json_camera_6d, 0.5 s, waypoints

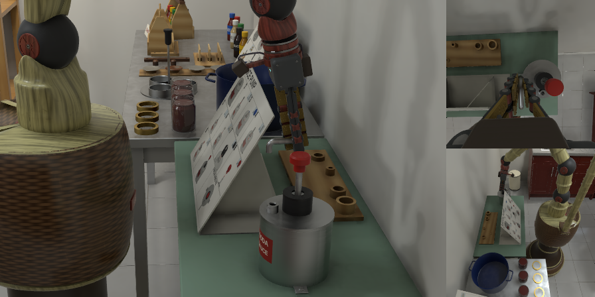R 140 -15 1256, 20 89 41, 9 40 -91, 10. Camera 1510, 1 -92 -39
{"arm": {"position": [0.140, -0.015, 1.256], "rotation": [0.977, -0.215, 0.002, 0.090, 0.402, -0.911], "gripper": 0.010}}

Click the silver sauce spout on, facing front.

{"arm": {"position": [0.084, 0.009, 1.218], "rotation": [0.981, -0.194, 0.008, 0.086, 0.400, -0.912], "gripper": 0.000}}
